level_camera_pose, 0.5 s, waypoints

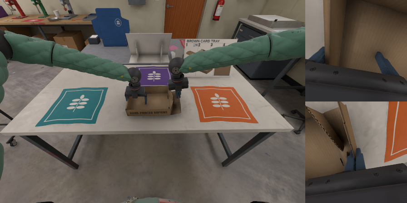R 162 505 547, 18 98 0, 98 -18 -2, 2. L -105 567 553, 0 100 0, 100 0 -2, 107. Base. Head 0 45. Camera 588, 0 71 70, 100 0 0
R541626387518598500598482498002 L474642388500600500600500498107 B500500500 E500500

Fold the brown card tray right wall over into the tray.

R546632387486599500599514498000 L474644388495600500600505498109 E500499
